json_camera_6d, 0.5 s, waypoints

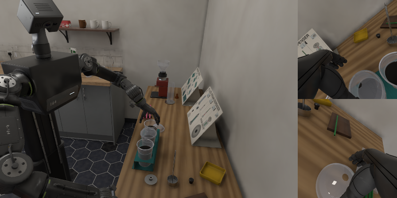R -61 496 743, -1 81 59, 99 8 -10, 81, tips 13 -16 100, 18 94 102, 3 95 103, -10 95 100, -24 92 83. L 2 137 1085, -3 93 36, -99 -7 9, 81, tips 12 12 102, 18 -90 104, 3 -90 105, -11 -91 102, -23 -89 85. Base. Camera 808, 2 -90 -43
{"right": {"position": [-0.061, 0.496, 0.743], "rotation": [0.124, -0.581, 0.804, 0.992, 0.078, -0.096], "gripper": 0.081, "thumb": [0.013, -0.016, 0.100], "index": [0.018, 0.094, 0.102], "middle": [0.003, 0.095, 0.103], "ring": [-0.010, 0.095, 0.100], "little": [-0.024, 0.092, 0.083]}, "left": {"position": [0.002, 0.137, 1.085], "rotation": [-0.107, 0.355, -0.929, -0.994, -0.068, 0.088], "gripper": 0.081, "thumb": [0.012, 0.012, 0.102], "index": [0.018, -0.090, 0.104], "middle": [0.003, -0.090, 0.105], "ring": [-0.011, -0.091, 0.102], "little": [-0.023, -0.089, 0.085]}, "base": [0.000, 0.000, 0.000]}

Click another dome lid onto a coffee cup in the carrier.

{"right": {"position": [-0.061, 0.512, 0.750], "rotation": [0.120, -0.581, 0.805, 0.993, 0.077, -0.093], "gripper": 0.081, "thumb": [0.013, -0.016, 0.100], "index": [0.018, 0.094, 0.101], "middle": [0.003, 0.094, 0.102], "ring": [-0.010, 0.095, 0.100], "little": [-0.024, 0.093, 0.082]}, "left": {"position": [0.002, 0.137, 1.085], "rotation": [-0.107, 0.340, -0.934, -0.994, -0.071, 0.088], "gripper": 0.081, "thumb": [0.013, 0.013, 0.103], "index": [0.018, -0.091, 0.104], "middle": [0.003, -0.091, 0.105], "ring": [-0.011, -0.091, 0.102], "little": [-0.024, -0.089, 0.085]}, "base": [0.000, 0.000, 0.000]}
